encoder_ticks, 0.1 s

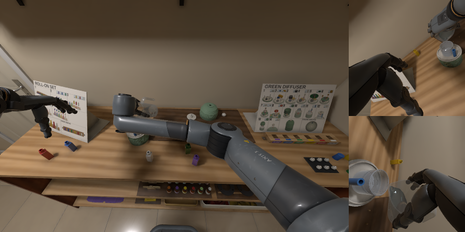R joints 73 2 -70 73 18 -78 25, 614 195 185, 47 -42 -77, 66 75 0, 88, tips 17 -3 124, 29 104 123, 6 99 126, -17 100 121. L joints -6 57 37 135 67 -99 20, 427 428 291, -1 1 -100, -100 0 1, 96, tips 17 13 122, 29 -106 123, 6 -107 125, -18 -107 121. Torso joints 704. Base. Head 2 43. Camera 134 3 604, 73 2 -68, 3 -100 0
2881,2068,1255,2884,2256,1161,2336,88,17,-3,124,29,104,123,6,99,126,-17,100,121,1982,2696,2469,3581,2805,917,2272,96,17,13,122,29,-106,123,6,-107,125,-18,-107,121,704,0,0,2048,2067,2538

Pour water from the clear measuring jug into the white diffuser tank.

2882,2067,1251,2885,2252,1157,2336,73,17,22,126,29,85,127,4,85,125,-17,100,121,1981,2695,2470,3583,2805,917,2272,96,17,13,122,29,-106,123,6,-107,125,-18,-107,121,704,0,0,2048,2067,2538
